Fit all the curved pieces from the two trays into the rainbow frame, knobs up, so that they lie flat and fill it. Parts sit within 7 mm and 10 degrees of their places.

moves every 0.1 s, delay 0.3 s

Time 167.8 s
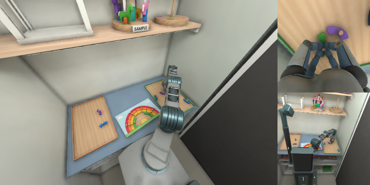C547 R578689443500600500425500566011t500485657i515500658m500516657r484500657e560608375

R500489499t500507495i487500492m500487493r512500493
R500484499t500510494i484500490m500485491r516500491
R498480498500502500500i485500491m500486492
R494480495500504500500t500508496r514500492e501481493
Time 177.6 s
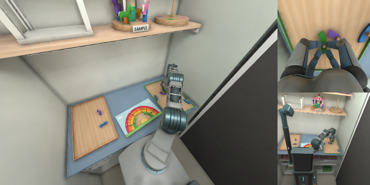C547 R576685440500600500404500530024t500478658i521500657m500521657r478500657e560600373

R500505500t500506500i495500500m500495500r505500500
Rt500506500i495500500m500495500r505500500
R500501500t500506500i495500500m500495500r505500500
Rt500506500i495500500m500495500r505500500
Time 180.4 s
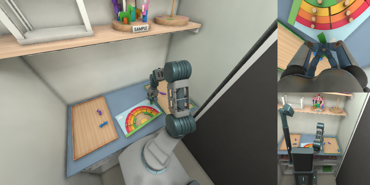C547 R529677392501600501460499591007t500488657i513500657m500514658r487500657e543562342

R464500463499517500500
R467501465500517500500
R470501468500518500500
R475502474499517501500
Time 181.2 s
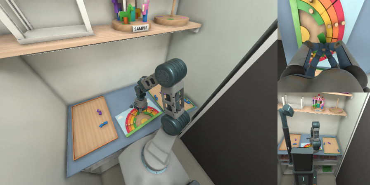C547 R502677364500600501509499600007t500488657i513500657m500514658r487500657e531555329

R499503500
hold
hold
hold
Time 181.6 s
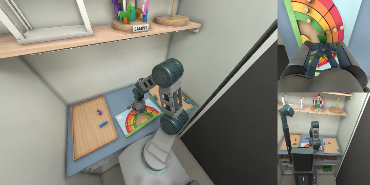C547 R500679361500600501518499598007t500488657i513500657m500514658r487500657e528556329

R501505500500501500500
R501510500
R500513500
R500512500t500509495i486501493m500484491r514501493
R500511499
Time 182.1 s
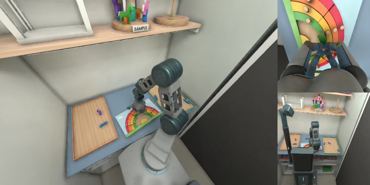C547 R500681361500600501518499598007t500488657i513500657m500514658r487500657e528556330

R500509500
R499508502
R499507503e498506504
R499506502
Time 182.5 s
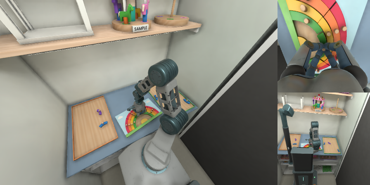C547 R500686361500600501518499598007t500488657i513500657m500514657r487500657e525558333

hold
R500502500
hold
hold
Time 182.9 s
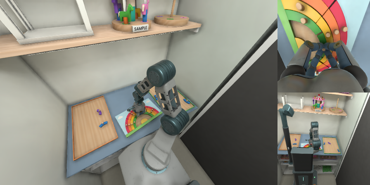C547 R499688362500600501518499598007t500488657i513500657m500514657r487500657e523560335

R500500500
hold
R500501500
Ri486501492m500483490r514501492
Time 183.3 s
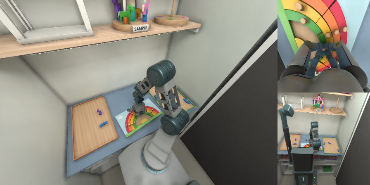C547 R500688362500600501518499598007t500488657i513500657m500514657r487500657e523560335

Rt500506498i491501496m500490495r508501496
Rt500501499i499500499m500498499r501500499
Rt500498500i502500500m500502500r498500500
Rt500496500i504500500m500504500r496500500
Rt500492500i508500500m500507500r493500500
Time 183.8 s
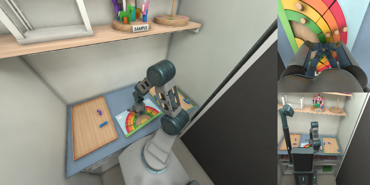C547 R500688362500600501518499598008t500487658i513500658m500514658r486500657e523560335

Rt500492500i508500500m500508500r493500500
Rt500492500i505500500m500505500r496500500
Rt500495500
R500499500t500496500
R500495500t500499500
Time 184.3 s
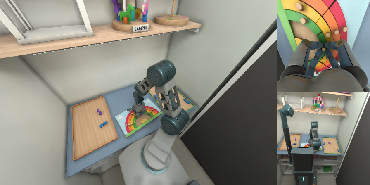C547 R500688362500600501518499598020t500480657i520500657m500520657r480500657e523560335

R501491501500499500500t500503499i495500498m500495498r505500498
R502486503500496500500t500502500i501500500m500499500r500500501
R506484506500492500500t500502500i497500499m500496499r503500499
R511487512500488500500i502500501m500502501r498500501
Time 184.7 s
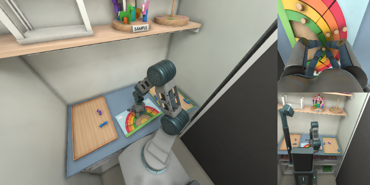C547 R500687362500600501518499598028t500475657i521500657m500522657r479500657e524560335

R517492518500484500500
R522496526500482500500
R528499530500481499500t500501500
R531500534500481499500
